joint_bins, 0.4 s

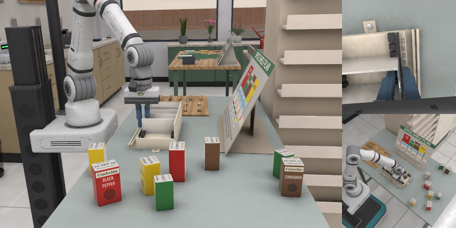R joints 45 13 118 0 48 49, 365 -306 67, 0 -1 -100, -100 7 0, 13. Torso joints 399. Base. Camera 509 -1327 418, -5 95 -30, 100 4 -2

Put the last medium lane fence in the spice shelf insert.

128 122 123 128 139 128 30 128 128 128 128
